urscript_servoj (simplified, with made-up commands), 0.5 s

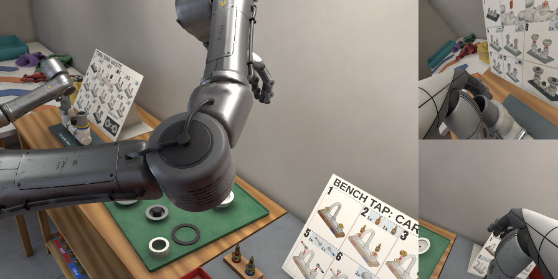R joints 88 54 -48 89 -111 95 -131, 668 -140 489, 0 0 -100, 100 0 0, 104, tips 9 -10 133, 25 112 135, 7 113 135, -11 113 131. L joints -4 44 21 99 10 -93 67, 405 748 112, 1 -1 -100, -12 -99 0, 61, tips 12 -12 134, 26 -90 135, 7 -89 135, -11 -44 71. Torso joints 849. Base. Camera 239 -785 843, 42 75 -51, 88 -46 5
right: servoj([1.5376, 0.9404, -0.8292, 1.5586, -1.9445, 1.6522, -2.2864])
right: rq_move(0)
right: set_thumb([0.009, -0.010, 0.133])
right: set_index([0.025, 0.112, 0.135])
right: set_middle([0.007, 0.113, 0.135])
right: set_ring([-0.011, 0.113, 0.131])
left: servoj([-0.0648, 0.7629, 0.3668, 1.7213, 0.1674, -1.6238, 1.1627])
left: rq_move(105)
left: set_thumb([0.012, -0.012, 0.134])
left: set_index([0.026, -0.090, 0.135])
left: set_middle([0.007, -0.089, 0.135])
left: set_ring([-0.011, -0.044, 0.071])
set_torso([0.849])
set_base([0.000, 0.000, 0.0000])

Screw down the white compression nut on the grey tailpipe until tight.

right: servoj([1.5380, 0.9407, -0.8286, 1.5603, -1.9437, 1.6531, -2.2849])
left: servoj([0.0342, 0.7329, 0.3457, 1.6429, 0.0437, -1.7775, 1.3353])
left: rq_move(133)
left: set_thumb([0.013, -0.014, 0.134])
left: set_index([0.026, -0.081, 0.135])
left: set_middle([0.007, -0.081, 0.135])
set_base([0.000, 0.000, -0.0004])
